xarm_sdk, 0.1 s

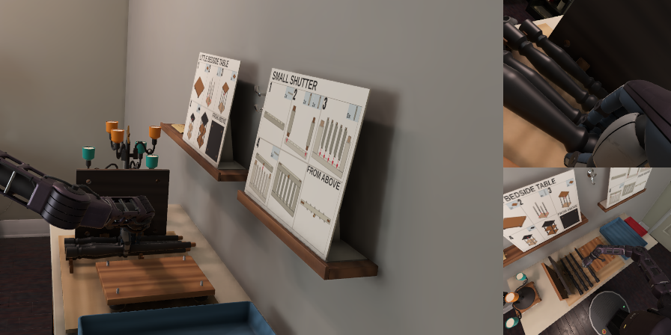R 515 -86 74, 0 15 -99, 15 98 15, 17, tips 14 23 104, 17 51 105, 4 55 105, -11 52 101, -23 51 91. Base. Camera 66 -1574 707, 48 85 -23, 88 -47 9
arm.set_servo_cartesian([515.1, -85.9, 74.2, 171.1, -1.0, 171.7])
arm.set_gripper_position(184)
arm.move_thumb(14.5, 23.1, 103.7)
arm.move_index(17.2, 50.9, 105.0)
arm.move_middle(3.7, 55.5, 104.7)
arm.move_ring(-10.6, 52.1, 101.5)
arm.move_little(-23.1, 51.4, 91.5)
base.move(0.0, 0.0, 0.0)

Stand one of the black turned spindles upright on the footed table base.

arm.set_servo_cartesian([508.7, -102.2, 110.8, 170.1, 7.9, 172.1])
arm.set_gripper_position(30)
arm.move_thumb(11.5, 41.1, 97.8)
arm.move_index(17.2, 40.9, 101.0)
arm.move_middle(3.7, 49.5, 102.7)
arm.move_ring(-9.6, 50.1, 101.5)
arm.move_little(-22.4, 49.7, 91.1)
